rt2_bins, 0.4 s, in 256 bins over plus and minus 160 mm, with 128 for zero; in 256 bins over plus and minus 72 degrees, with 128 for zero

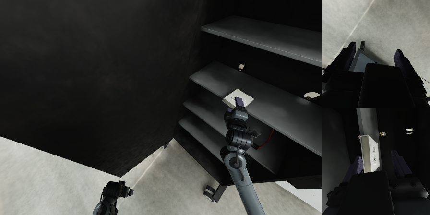R 634 -315 1294, 96 -25 -13, 13 -4 99, 70. L 206 247 847, 0 0 -100, 0 -100 0, 94. Base. Head 8 52. Camera 235 10 1726, 61 8 -79, 14 -99 0

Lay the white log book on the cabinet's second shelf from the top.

0 131 130 134 128 130 128 65 128 128 128 128 128 128 0 128 128 128 128 128
